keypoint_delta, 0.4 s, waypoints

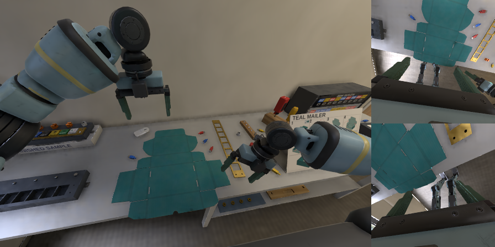R 200 451 243, -37 92 -9, 92 35 -19, 110. L -115 222 319, 0 100 1, 99 0 15, 110. Base. Camera 1388, 0 64 77, 100 0 0

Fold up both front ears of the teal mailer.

R426512485531531472546495534 L500499500500500500500500500 B500500500
